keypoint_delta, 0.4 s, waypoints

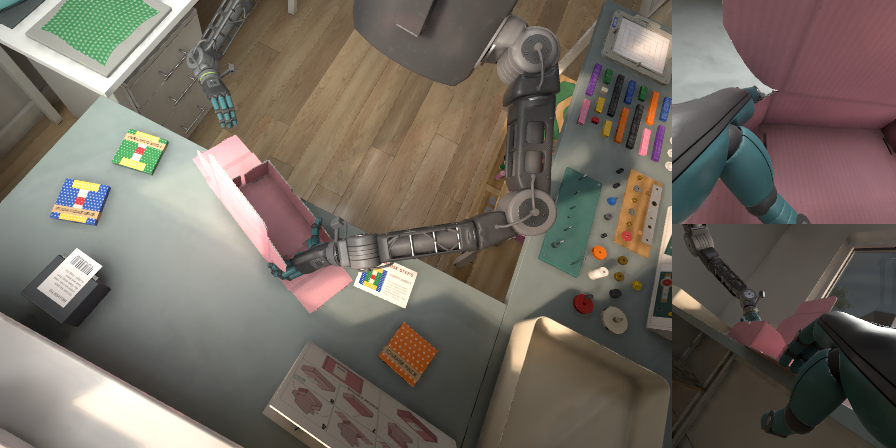R -180 1059 701, 32 56 -77, 23 -83 -51, 55, tips 15 12 124, 21 82 125, 4 82 125, -12 83 122. L 18 988 311, -38 67 64, 69 -25 67, 96, tips 19 37 105, 21 -129 107, 4 -130 108, -13 -131 104. Base. Camera 1814, 12 93 34, 99 -13 0

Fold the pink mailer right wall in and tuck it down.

R510528484499500502499501501t500500500i500500500m499500499r500500500 L506515508499504498498500498t482490506i497510505m501501501r500500500 B500500500
